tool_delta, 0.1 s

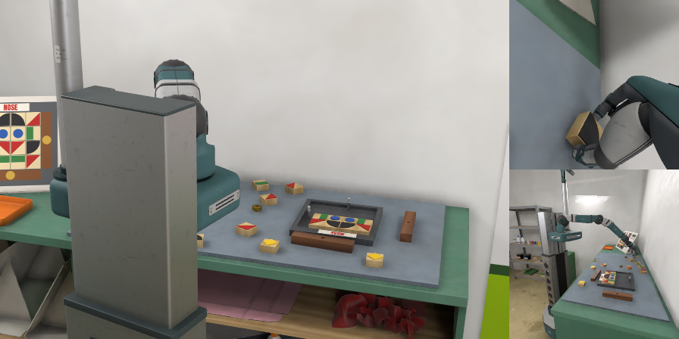R -237 786 2167, 33 91 24, -59 0 81, 22, tips 15 21 124, 15 72 126, 7 44 67. Base. Camera 821, 1 33 94, 100 -2 0

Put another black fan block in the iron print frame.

R473476468501500503485t501512498i501489498m500500497 B500500500
